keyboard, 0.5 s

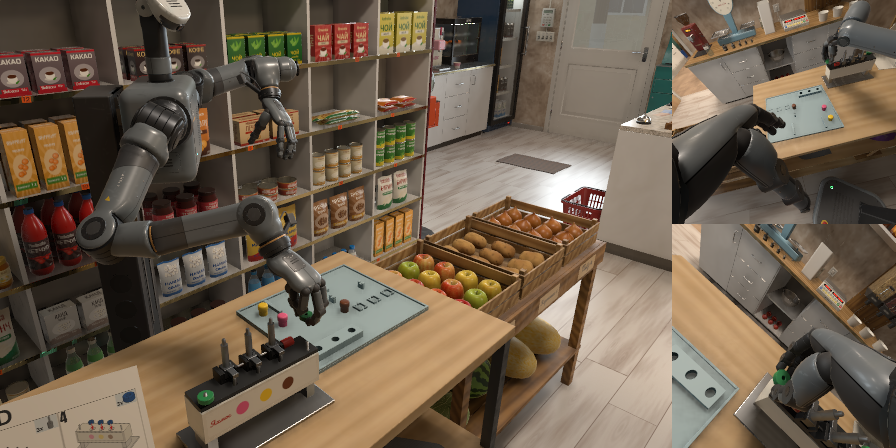R -60 587 909, -1 100 2, 80 2 -61, 20, tips 17 28 123, 25 64 124, 6 63 124, -13 42 57. L -194 397 1465, -34 92 -18, -80 -19 57, 96, tips 17 13 122, 29 -106 123, 6 -107 125, -18 -107 121. Base. Camera 1616, 0 40 92, 100 0 0

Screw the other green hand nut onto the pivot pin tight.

R> d4 f9 s44 e1 x15
